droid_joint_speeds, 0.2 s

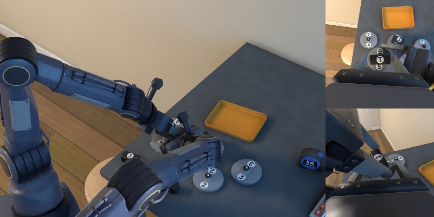R joints -29 70 1 62 50 62 68, 459 258 968, -37 79 -48, 91 42 0, 89. L joints -61 26 -63 119 -34 30 67, 457 265 1006, 39 32 -87, 63 -78 0, 74. Torso joints 524. Camera 357 -824 2162, 7 71 -70, 97 -20 -11

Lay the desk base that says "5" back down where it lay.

[0.01, 0.00, 0.00, 0.00, 0.00, 0.00, 0.00, 0.34, 0.58, -0.76, 0.52, 0.20, -0.30, -0.37, -1.51, 0.33, 0.000]
